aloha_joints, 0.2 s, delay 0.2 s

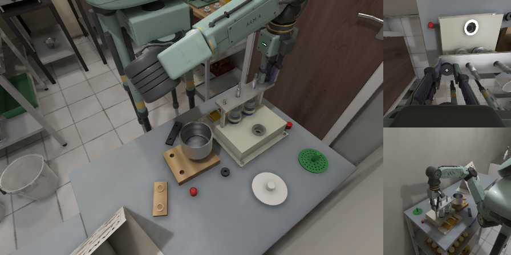R joints 34 117 -60 114 128 -103 92, 521 196 192, 0 0 -100, -1 -100 0, 26. Torso joints 596. Base. Camera 868 -249 609, -56 27 -78, 50 86 -6
[0.596, 2.039, -1.042, 1.982, 2.229, -1.801, 1.602, 0.21, 0.596, 0.000, 0.000, 0.000]

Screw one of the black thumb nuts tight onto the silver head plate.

[0.617, 2.073, -1.055, 1.983, 2.250, -1.777, 2.542, 0.20, 0.596, 0.000, 0.000, 0.000]
